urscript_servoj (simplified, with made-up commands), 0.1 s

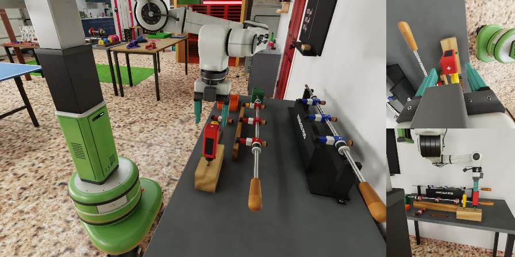R joints -22 79 92 122 -79 -94 -9, 597 -219 1066, 0 0 -100, -100 2 0, 70. Torso joints 543. Base. Camera 693 -782 1366, -23 83 -50, 96 26 0
servoj([-0.3802, 1.3758, 1.6011, 2.1316, -1.3874, -1.6458, -0.1562])
rq_move(65)
set_torso([0.543])
set_base([0.000, 0.000, 0.0000])

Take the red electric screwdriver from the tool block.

servoj([-0.3821, 1.3396, 1.6537, 2.1112, -1.3318, -1.6246, -0.1335])
set_base([0.000, 0.000, 0.0003])
